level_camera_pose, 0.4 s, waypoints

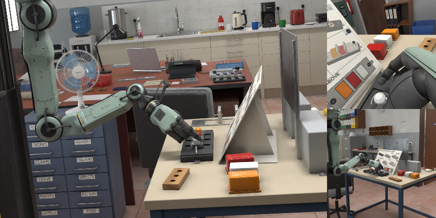R 67 485 1868, 72 68 9, 10 3 -99, 27, tips 21 24 148, 24 88 150, 8 53 84, -13 50 75. Base. Camera 557, -2 20 98, 100 9 0
R517621717572568509510503401027t500500500i500500500m500500500r500500500 B500500500

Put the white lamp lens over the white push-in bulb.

R522615705563575518525502403052t497481500i495518499m500499506r500498505
